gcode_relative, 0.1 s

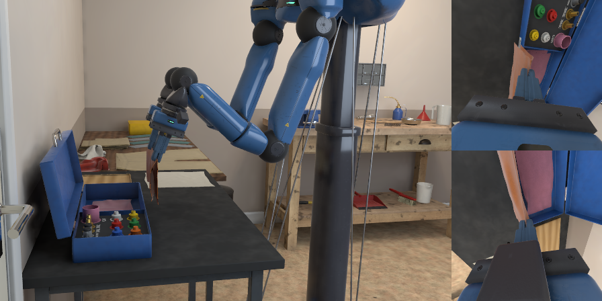R 526 25 200, 34 1 -94, 94 0 34, 2. L 529 206 201, 33 0 -94, 94 1 33, 2. Base. Camera 642 1483 455, -23 -96 -18, -97 23 3

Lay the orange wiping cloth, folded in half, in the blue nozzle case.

T1 G91 G1 X12.4 Y-7.2 Z0.2 A0.0 B0.0 C0.0 S3.6
T2 G91 G1 X12.1 Y-7.2 Z0.5 A0.0 B0.0 C0.0 S0.0
